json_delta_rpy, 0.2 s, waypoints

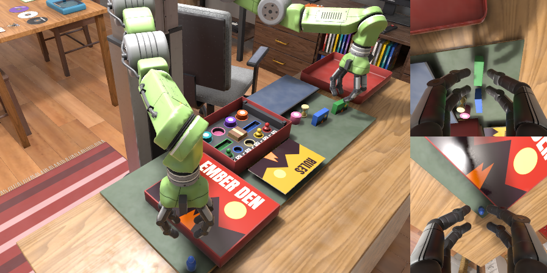R 614 -437 929, 0 0 -100, 71 71 0, 28, tips 18 -22 147, 18 22 147, -18 23 146, -18 -23 146. L 562 348 883, -2 -12 -99, 99 -17 0, 29, tips 18 22 147, 18 -22 147, -18 -22 147, -18 22 146. Base. Camera 969 -731 1546, -55 54 -63, 70 71 0

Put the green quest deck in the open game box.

{"right": {"position": {"x": 0.0, "y": 0.3, "z": 0.1}, "thumb": {"thumb_x": 0.0, "thumb_y": -0.1, "thumb_z": 0.0}, "index": {"index_x": 0.0, "index_y": 0.1, "index_z": 0.0}, "middle": {"middle_x": 0.0, "middle_y": -0.1, "middle_z": -0.1}, "ring": {"ring_x": 0.0, "ring_y": 0.6, "ring_z": -0.2}}, "left": {"position": {"x": -0.8, "y": -0.3, "z": -8.8}, "rotation": {"roll": -0.1, "pitch": 0.0, "yaw": -0.7}, "thumb": {"thumb_x": 0.0, "thumb_y": 0.1, "thumb_z": 0.0}, "index": {"index_x": 0.0, "index_y": 0.5, "index_z": -0.1}, "middle": {"middle_x": 0.0, "middle_y": 0.2, "middle_z": -0.7}, "ring": {"ring_x": 0.0, "ring_y": -0.1, "ring_z": 0.2}}, "base": {"forward": 0.1, "left": 0.0, "turn_left": 0.0}}
